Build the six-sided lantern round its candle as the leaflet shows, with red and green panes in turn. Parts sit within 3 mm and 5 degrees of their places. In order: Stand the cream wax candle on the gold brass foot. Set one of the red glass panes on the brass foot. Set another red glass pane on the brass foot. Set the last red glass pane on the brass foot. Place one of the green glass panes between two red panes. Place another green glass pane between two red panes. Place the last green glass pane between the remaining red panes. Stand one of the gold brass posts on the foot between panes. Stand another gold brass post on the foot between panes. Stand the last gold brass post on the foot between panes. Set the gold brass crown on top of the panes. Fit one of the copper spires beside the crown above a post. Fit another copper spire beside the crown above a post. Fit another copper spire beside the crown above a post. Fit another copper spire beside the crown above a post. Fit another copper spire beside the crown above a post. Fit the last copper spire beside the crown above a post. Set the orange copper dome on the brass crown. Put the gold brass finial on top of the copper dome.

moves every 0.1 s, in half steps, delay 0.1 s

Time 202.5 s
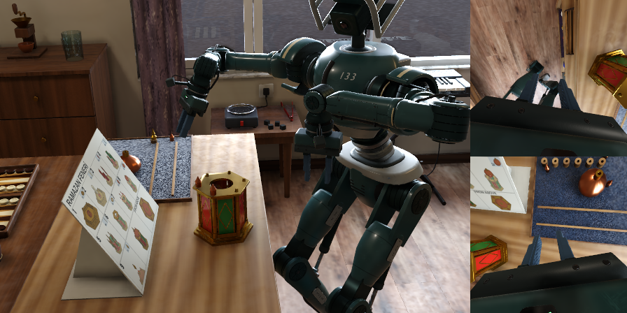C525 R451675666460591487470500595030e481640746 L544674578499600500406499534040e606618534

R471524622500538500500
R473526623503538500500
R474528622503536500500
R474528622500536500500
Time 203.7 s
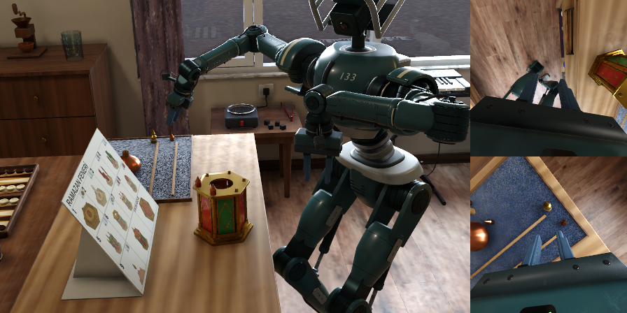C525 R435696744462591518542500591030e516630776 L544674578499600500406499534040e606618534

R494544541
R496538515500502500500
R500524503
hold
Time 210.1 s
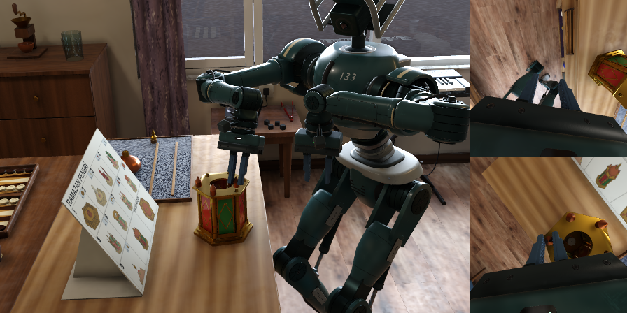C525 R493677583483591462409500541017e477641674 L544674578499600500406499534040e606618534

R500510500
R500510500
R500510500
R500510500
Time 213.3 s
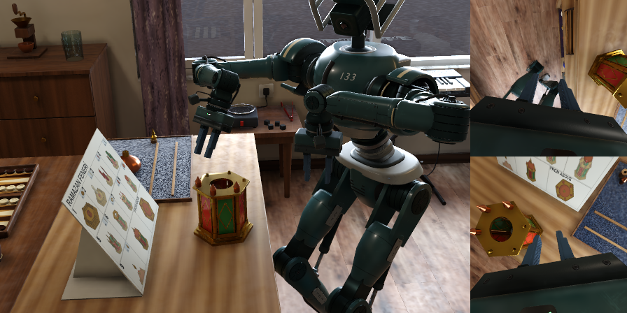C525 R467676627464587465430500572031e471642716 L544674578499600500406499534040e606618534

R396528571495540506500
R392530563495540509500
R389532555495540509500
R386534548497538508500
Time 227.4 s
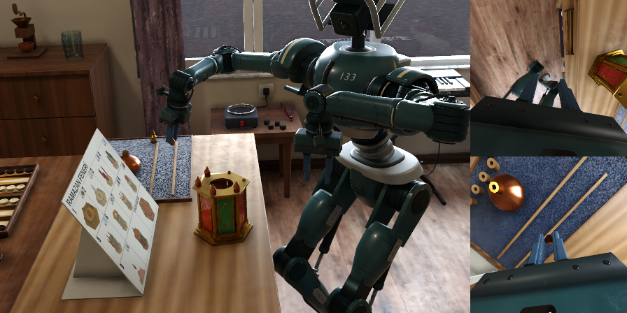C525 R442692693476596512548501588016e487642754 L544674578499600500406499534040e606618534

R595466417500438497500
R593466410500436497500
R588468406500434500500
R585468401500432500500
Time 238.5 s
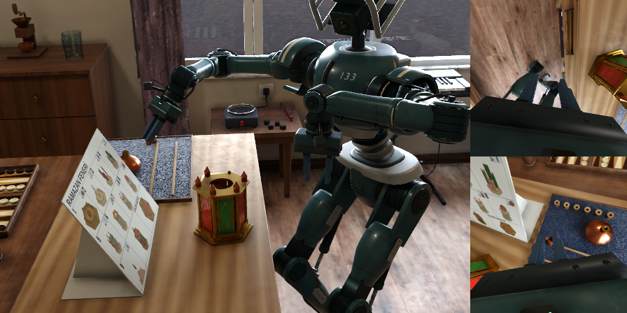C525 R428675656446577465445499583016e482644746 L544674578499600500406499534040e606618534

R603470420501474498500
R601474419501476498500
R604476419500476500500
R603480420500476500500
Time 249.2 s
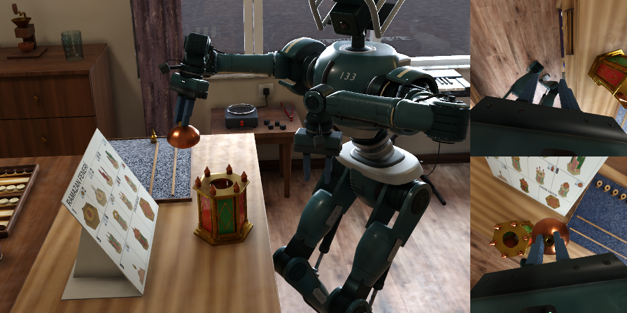C525 R459650622476594477430499571021e470630703 L544674578499600500406499534040e606618534

R584518405500472500500
R580532410500478500500
R562544430500484500500
R542550452497488500500
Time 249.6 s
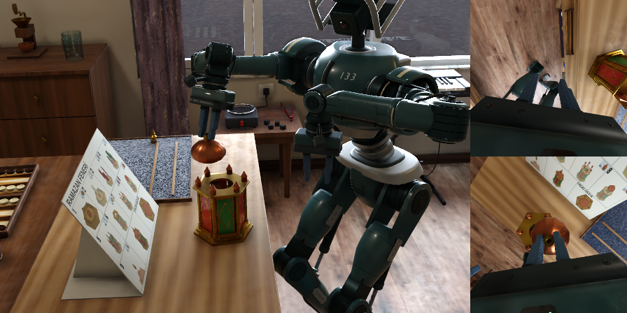C525 R477654601481594473417500556021e473629685 L544674578499600500406499534040e606618534

R521546476
R506538495500498500500
R500520500
R499506502
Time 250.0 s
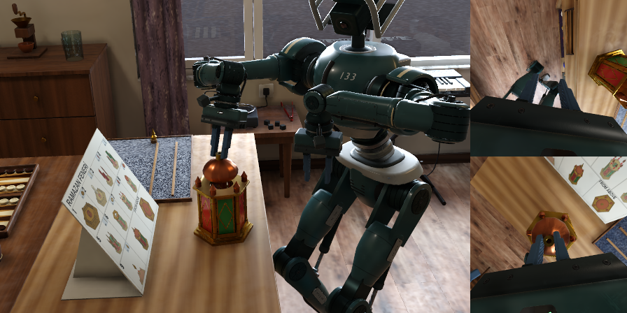C525 R482664595483594471414500551021e474634680 L544674578499600500406499534040e606618534

hold
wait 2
R500502500
R502504501
R503508502
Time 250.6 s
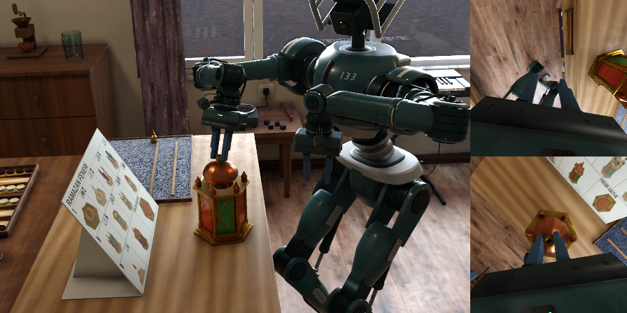C525 R482665595483594471414500551021e474634681 L544674578499600500406499534040e606618534

R502508501
R500510500
R500510500
R500510500
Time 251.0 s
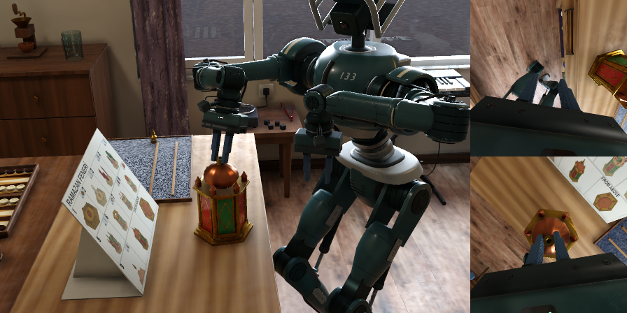C525 R483667595482594471414500551021e474635681 L544674578499600500406499534040e606618534

R500508500
R500508500
R500510500
R500508500
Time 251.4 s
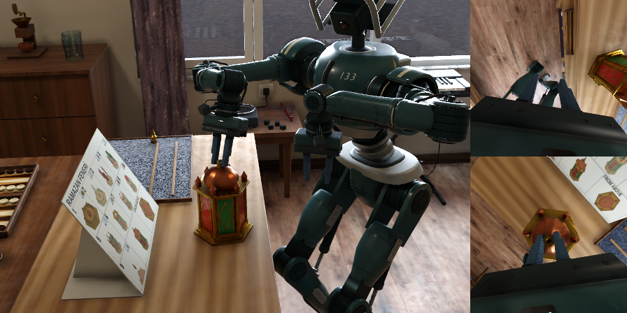C525 R483669595483594471414500551021e474636681 L544674578499600500406499534040e606618534

R500500500
hold
hold
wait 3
R500500500500500500513
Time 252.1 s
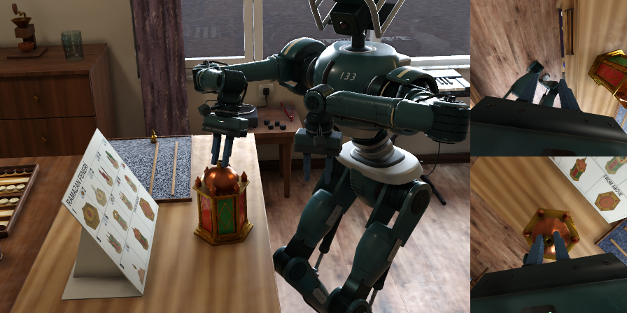C525 R483669595482594471414500551021e474636681 L544674578499600500406499534040e606618534

hold
hold
hold
hold
R500488500
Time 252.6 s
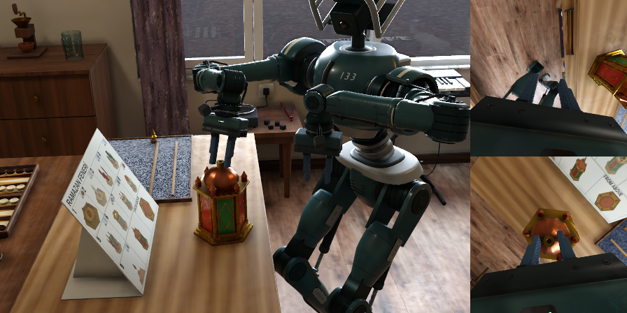C525 R483669595482594471414500551034e474636681 L544674578499600500406499534040e606618534

R500470500
R498458506
R495458514500502500505
R482468539500508500500
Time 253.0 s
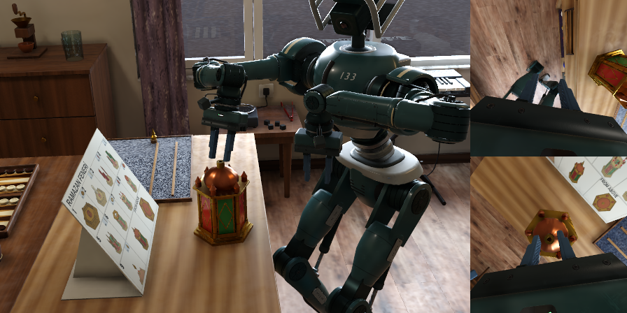C525 R482664595482594471414500551034e474633681 L544674578499600500406499534040e606618534

R468476571500514500500
R455486597499518502500
R450498610497522500500
R448510616498526499500
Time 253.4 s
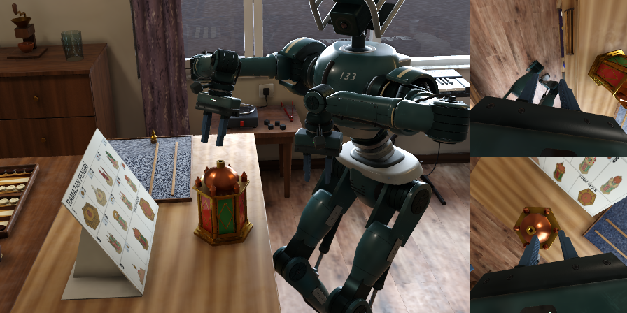C525 R476658609479594472419500559039e471631693 L544674578499600500406499534040e606618534

R448516616500528500500
R446520615502530501500
R446522615502530501500
R448522616499532502500
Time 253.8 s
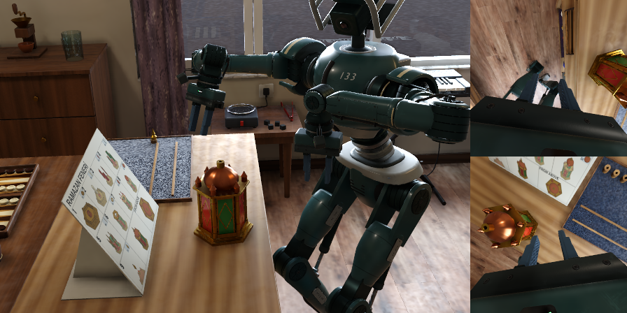C525 R465661634474593476433500574039e471635718 L544674578499600500406499534040e606618534

R448522616499534502500
R448524616499534502500
R449526615499534502500
R449526615500536503500
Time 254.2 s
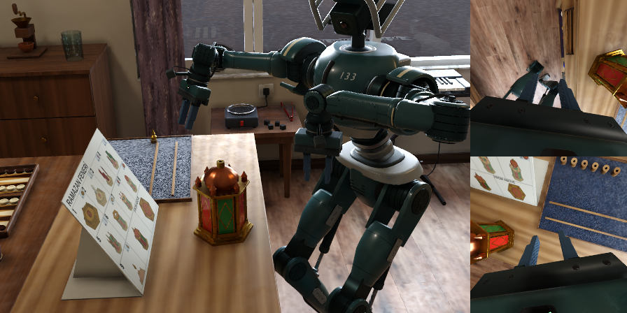C525 R454666660467593482453501588039e479637741 L544674578499600500406499534040e606618534

R449526615502536501500
R448528616502534501500
R449530615500534503500
R449530615500534503500
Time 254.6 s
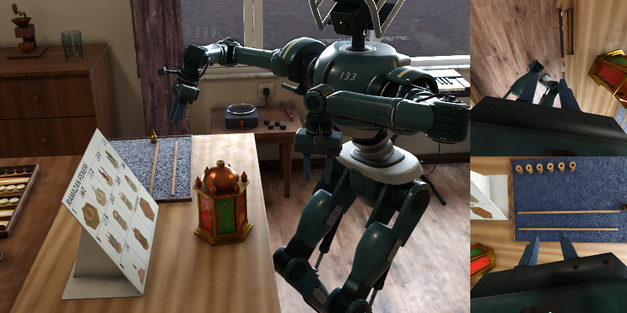C525 R443672685463592491477500597039e491637758 L544674578499600500406499534040e606618534

R449532615500532503500
R452534614500532503500
R452534614500530503500
R450536613500528503500
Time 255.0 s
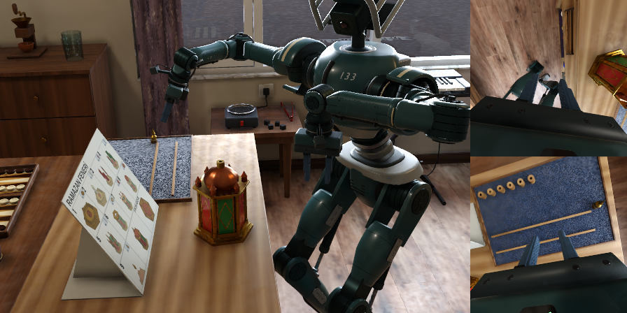C525 R432679710460592501502500600039e502635768 L544674578499600500406499534040e606618534

R451538612500526503500
R452542610502524501500
R455548607502522501500
R462552592500518503500
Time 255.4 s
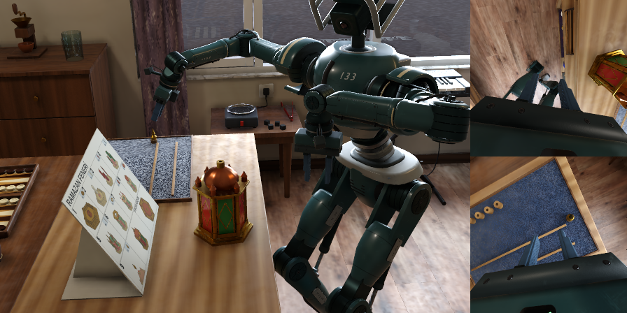C525 R422687735460591509521500598039e507633771 L544674578499600500406499534040e606618534

R469552572499514502500
R480546545500508500500
R491542518
R498528503
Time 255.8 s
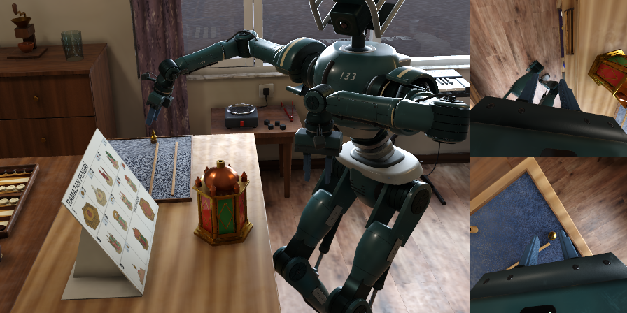C525 R416698751460591513532500595039e506634771 L544674578499600500406499534040e606618534

hold
hold
hold
R500500500
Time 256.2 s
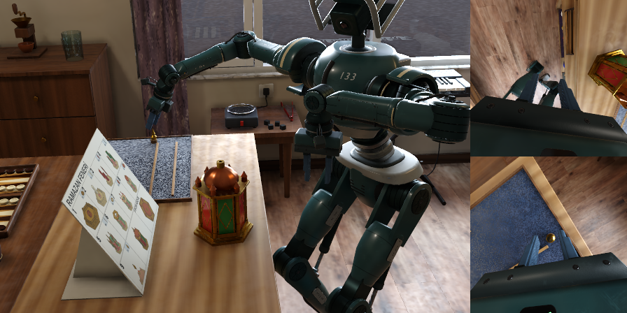C525 R415702751460591513532500595039e505634770 L544674578499600500406499534040e606618534

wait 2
R498514499
R498528499
R500538500
R500542500500502500492
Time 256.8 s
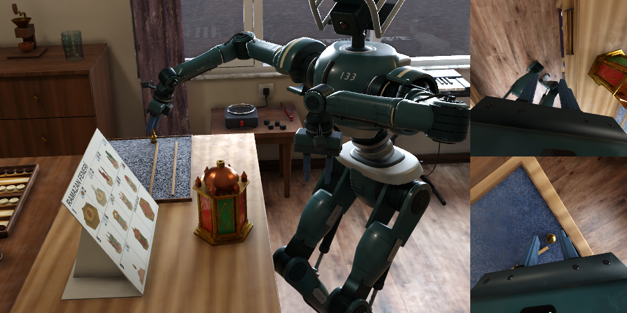C525 R415705751460591513532500595039e504635770 L544674578499600500406499534040e606618534

R500538500
R500530500
R502516501
hold
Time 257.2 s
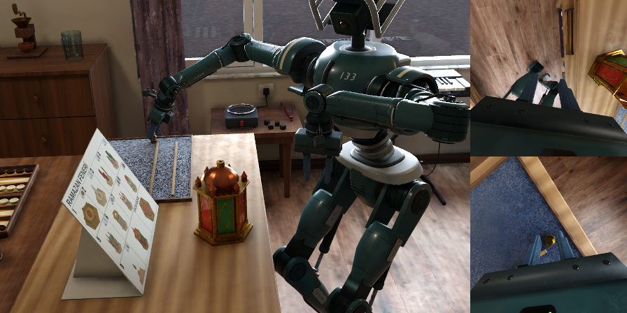C525 R415713751460591514532500595031e503636769 L544674578499600500406499534040e606618534

hold
R500500500500498500470
hold
R500500500
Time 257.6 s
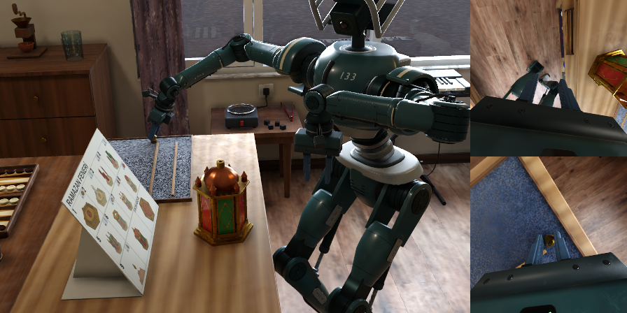C525 R415713751460591513532500595021e503636769 L544674578499600500406499534040e606618534

hold
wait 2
R498480499
R500462497
R505454491
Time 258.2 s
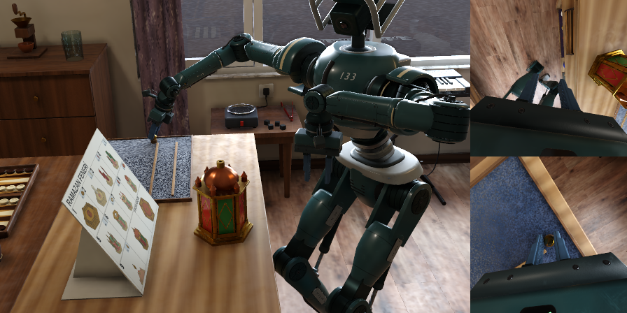C525 R415712751460591513532500595021e503636769 L544674578499600500406499534040e606618534

R510456477500496500500
R523454447500490500500
R536452414500484500500
R545456396500480500500
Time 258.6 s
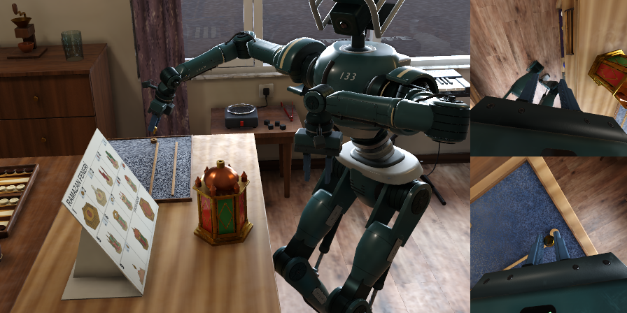C525 R418702745460591512528500596021e505634770 L544674578499600500406499534040e606618534

R547460387500476500500
R548464386500474500500
R550464384498472499500
R550464384498470499500
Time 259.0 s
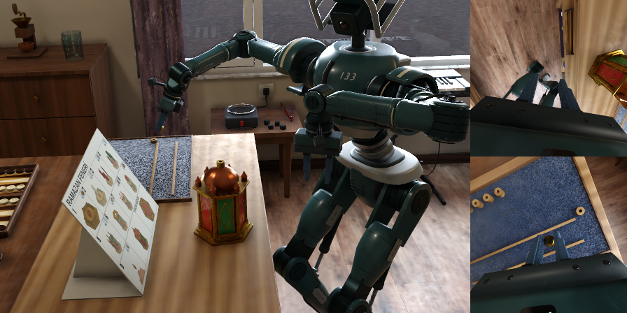C525 R427693722458590505512500599021e505634770 L544674578499600500406499534040e606618534

R550464384500468500500
R550464384500468500500
R550464384498468499500
R550464384500466497500e445516447
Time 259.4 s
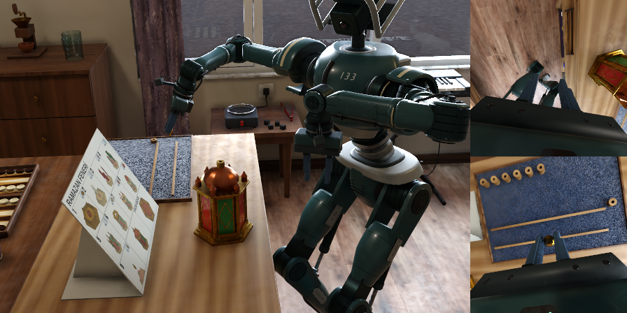C525 R438685697458590495489500599021e498637765 L544674578499600500406499534040e606618534

R551464385501466498500
R550462384500464500500
R551464385500464500500
R551464385500466500500
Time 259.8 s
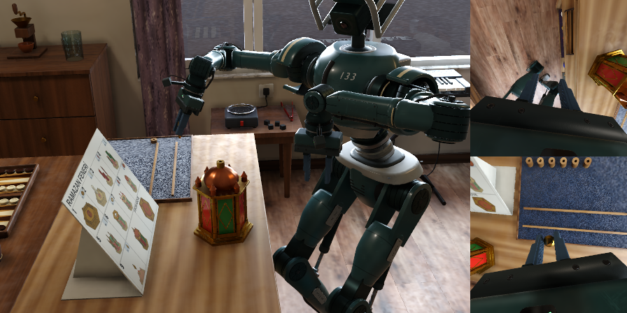C525 R449677671461591485464500593021e486641752 L544674578499600500406499534040e606618534

R552464384500466500500
R552464384498466499500
R551464385498468499500
R551462385500470500500
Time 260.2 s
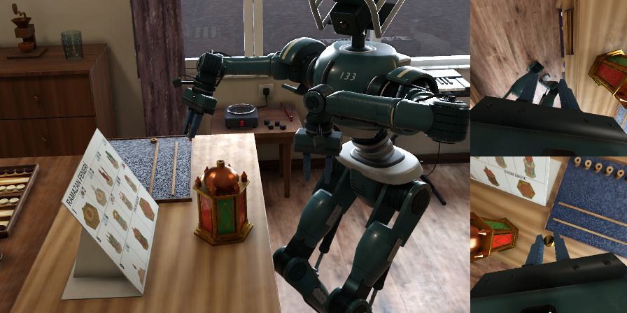C525 R460669646466591476441500581021e475642731 L544674578499600500406499534040e606618534

R551464385499470502500
R553464387499472502500
R553466387498474499500
R552468388498476499500
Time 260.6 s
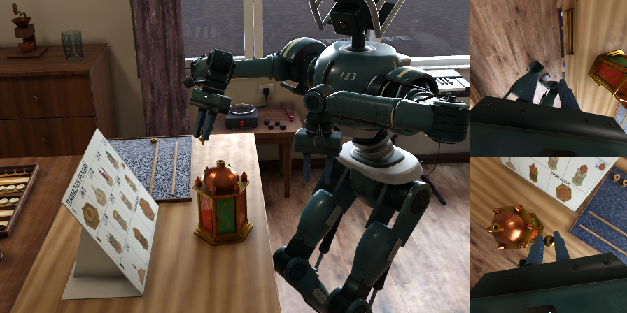C525 R471661621472591469425499566021e470639706 L544674578499600500406499534040e606618534

R548474393500478500500
R539486414499482502500
R528500438497488500500
R515516468
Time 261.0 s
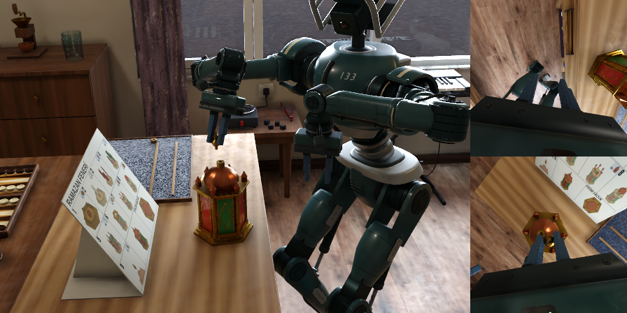C525 R481656599478591466415499553021e473634684 L544674578499600500406499534040e606618534

R505526491
R499522502500500500500
hold
hold
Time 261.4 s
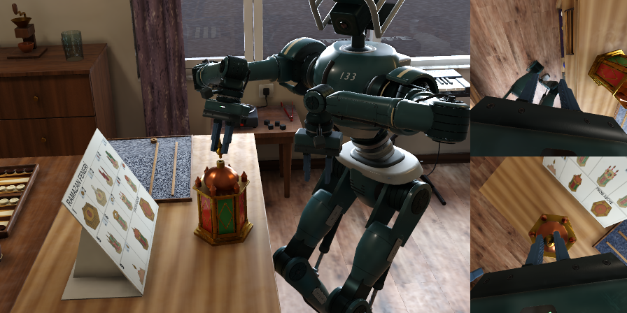C525 R483660595479591464414500551021e473636682 L544674578499600500406499534040e606618534

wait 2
R500502500
R500504500
R502508501
R502510501
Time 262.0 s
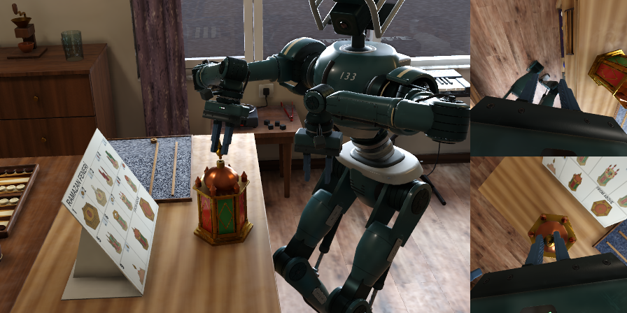C525 R482660595479591464414500551021e473637682 L544674578499600500406499534040e606618534

R500510500
R500510500
R500512500
R500500500
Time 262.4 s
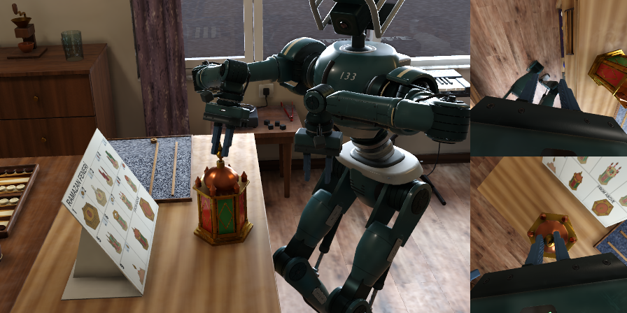C525 R483662595479591464414500551021e473637682 L544674578499600500406499534040e606618534

hold
R498500499
hold
hold
hold
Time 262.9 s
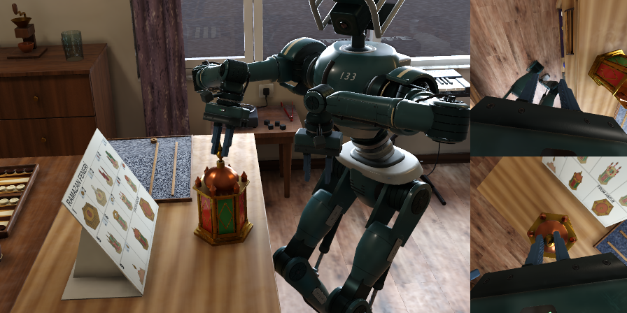C525 R483662595479591464414500551021e473637682 L544674578499600500406499534040e606618534

R500490500
R500482500
R500486500
hold
R500500500
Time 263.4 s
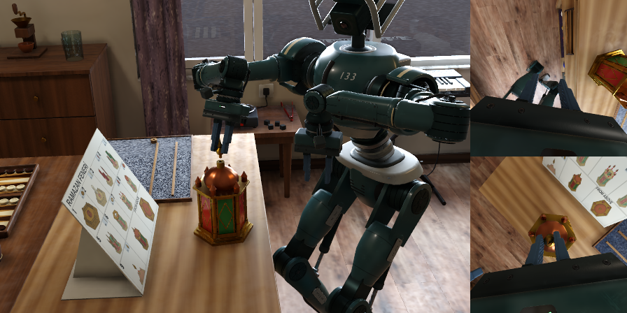C525 R483659595479591464414500551021e473636682 L544674578499600500406499534040e606618534

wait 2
R500502500
R500504497
R500508497
R501510498
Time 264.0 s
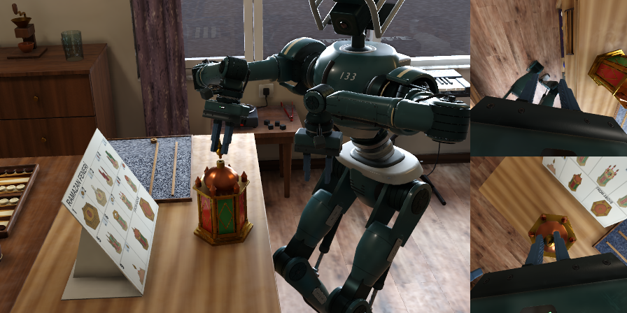C525 R483660595479591464414500551021e473636682 L544674578499600500406499534040e606618534

R500510500
R499508502
R500508500
R500510500
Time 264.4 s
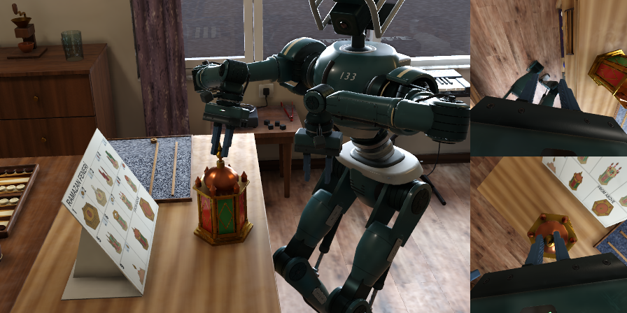C525 R483662595479591464414500551021e473637682 L544674578499600500406499534040e606618534

R500510500
R500510500
R500508500
R500510500
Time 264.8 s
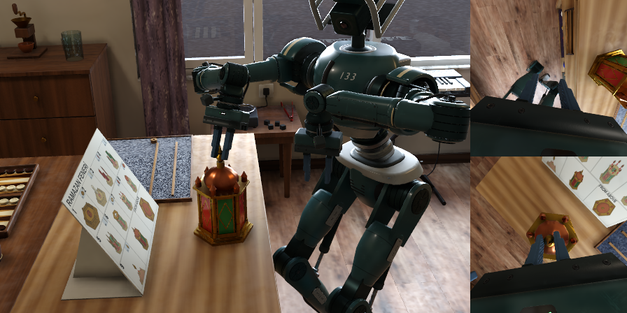C525 R483664595479591464414500551021e473638682 L544674578499600500406499534040e606618534

hold
R500504500
hold
hold
R500500500
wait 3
R500500500500500500513
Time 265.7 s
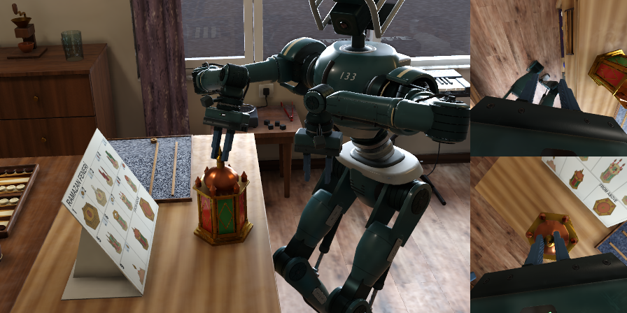C525 R482665595479591464414500551021e473639683 L544674578499600500406499534040e606618534

hold
hold
hold
R500494500
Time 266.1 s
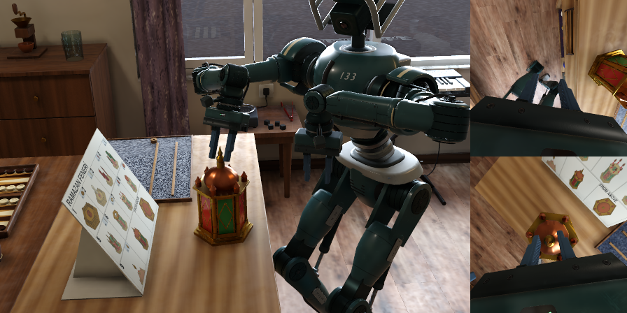C525 R483665595479591464414500551034e473639683 L544674578499600500406499534040e606618534

R500480500
R500464500
R500454500
R502448501
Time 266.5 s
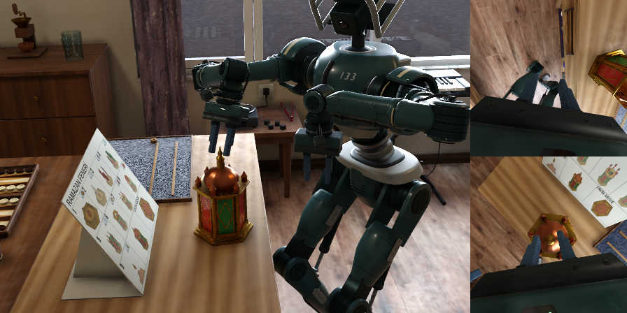C525 R482659595479591464414500551034e473636682 L544674578499600500406499534040e606618534

R502448507
R513454523500500500526
R529464553
R544476580e487474556
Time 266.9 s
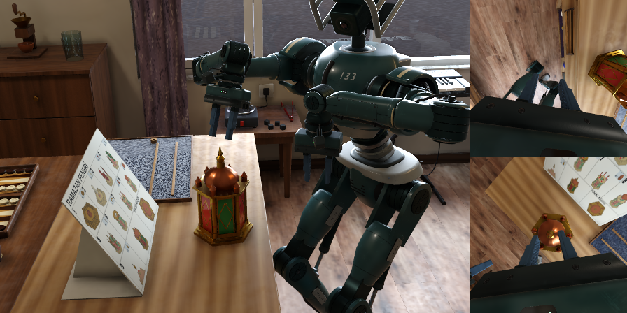C525 R485649598479591464414500551042e474630682 L544674578499600500406499534040e606618534

R553488595e486478567
R555498599e491470574
R553502595e494474569
R546502581e497482556
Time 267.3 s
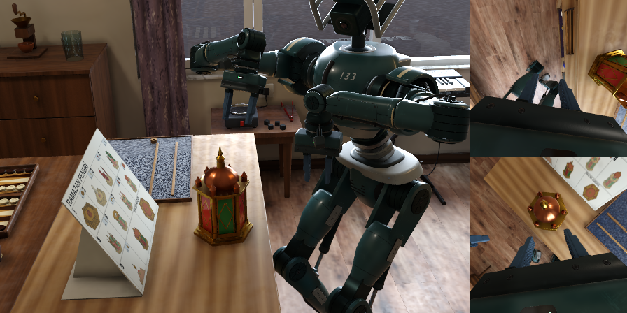C525 R498647620478591464414500551060e471624699 L544674578499600500406499534040e606618534

R533500559
R522500537
R511500516
R502500504
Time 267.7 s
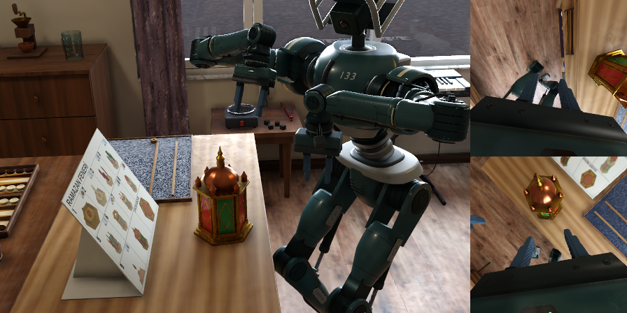C525 R503647629478591464414500551060e471623705 L544674578499600500406499534040e606618534

R500500500
hold
hold
hold
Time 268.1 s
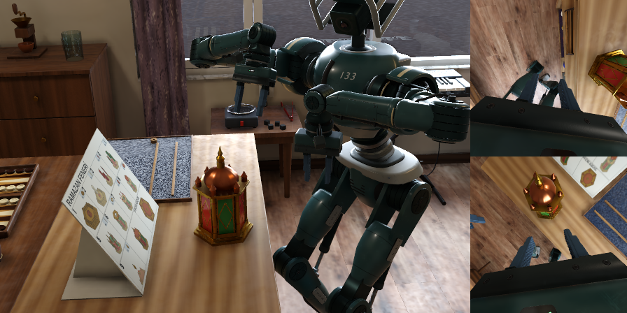C525 R503646629479591464414500551060e471623705 L544674578499600500406499534040e606618534

hold
hold
hold
hold
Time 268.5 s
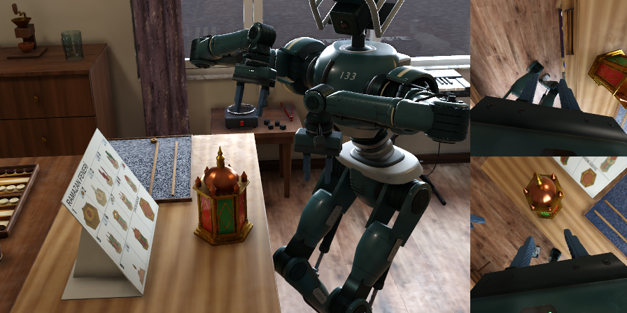C525 R503647629479591464414500551060e471623704 L544674578499600500406499534040e606618534

done
